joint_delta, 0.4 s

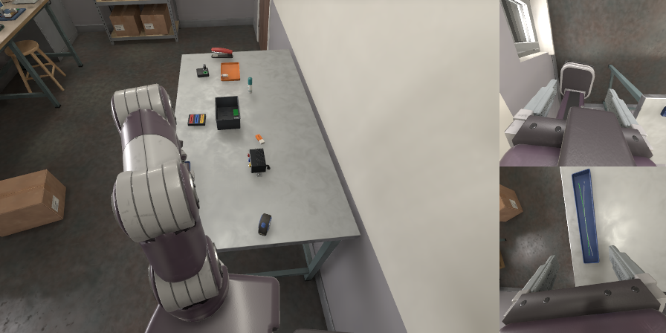R joints 68 19 53 88 66 8 125, 241 -549 977, 23 -20 -95, -95 -25 -17, 94. L joints -29 36 19 96 0 29 29, 414 -12 1014, 0 0 -100, 0 -100 0, 94. Torso joints 846. Camera -53 -77 1714, 4 -61 -79, -100 -7 0

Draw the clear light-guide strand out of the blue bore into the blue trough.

done
